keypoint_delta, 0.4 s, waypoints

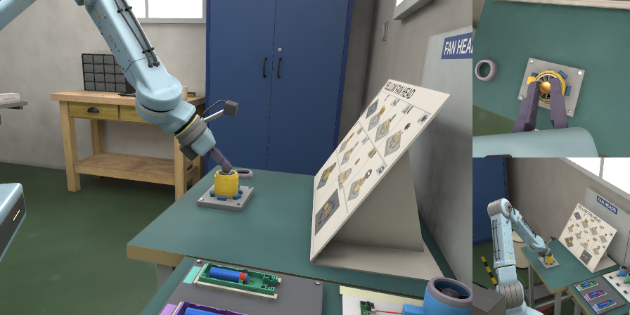R -15 216 717, 69 72 12, 16 1 -99, 17. Base. Camera 298, 1 27 96, 100 -3 0

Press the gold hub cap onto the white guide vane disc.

R501509500501500491498499508 B500500500
